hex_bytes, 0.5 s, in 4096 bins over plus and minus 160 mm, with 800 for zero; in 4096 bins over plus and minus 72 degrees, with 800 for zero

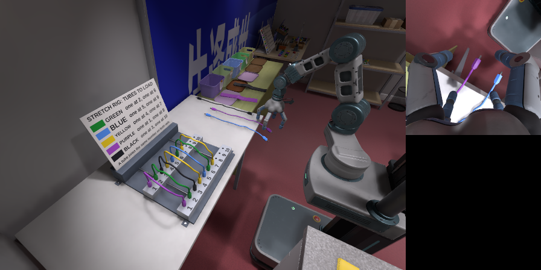R 411 678 906, -2 100 1, -62 0 -78, 124, tips 0 -70 158, 72 0 158, 0 73 158, -73 0 158. Base. Camera 1515, 1 66 75, 100 -1 0

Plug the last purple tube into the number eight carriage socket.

7C38067EC81C8838E57918008F67FF72880080180072C8008D4800801800800800
